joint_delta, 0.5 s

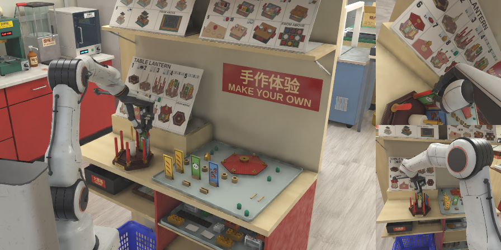R joints -8 18 95 -57 58 36, 693 -21 127, -12 -23 -97, 90 -44 -1, 0, tips 21 55 176, 34 76 178, 9 77 178, -14 60 79, -31 59 72. Torso joints 453. Base. Camera -814 -572 831, 90 21 -39, 22 -97 0

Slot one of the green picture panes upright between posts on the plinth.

R501508497502499498500t501508497i499496499m500497498r500500500l501500500 B500500500
